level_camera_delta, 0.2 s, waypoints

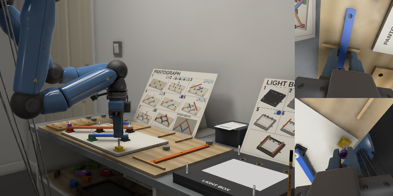R -106 331 1247, 0 100 0, -9 0 -100, 17. L -150 362 1737, 0 100 0, -75 0 -66, 28. Base. Camera 1248, 0 16 99, 100 1 0

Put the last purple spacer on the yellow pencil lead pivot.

R500504499500500500484 L500500500 B500500500
